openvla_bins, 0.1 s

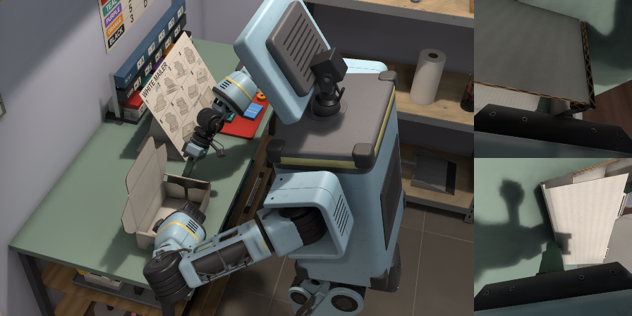R -173 63 1968, -42 88 21, -23 13 -97, 0. L -255 263 1799, -59 46 66, -28 65 -71, 9. Base. Camera 1447, 1 -73 -68

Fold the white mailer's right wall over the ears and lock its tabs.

127 131 123 129 125 133 56 128 128 128 128 128 128 21 128 128 128
